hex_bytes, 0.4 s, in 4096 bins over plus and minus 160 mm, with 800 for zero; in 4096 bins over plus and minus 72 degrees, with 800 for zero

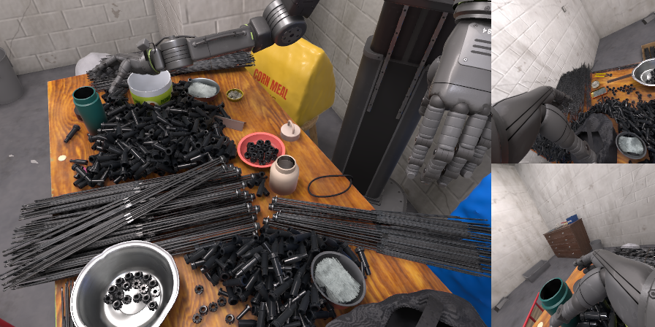R -355 544 734, -73 42 -54, -60 -1 80, 81, tips 13 -10 103, 18 89 104, 3 90 105, -11 90 102, -24 88 86. L 189 263 260, 0 100 0, 38 0 92, 81, tips 13 10 103, 18 -89 104, 3 -90 105, -11 -90 102, -24 -88 86. Camera 703, 1 76 64, 100 -1 0

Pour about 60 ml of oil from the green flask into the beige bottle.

7F97F77EB800800800000800800800800800800800800800800800800800800800801800800800800800000800800800800800800800800800800800800800800800
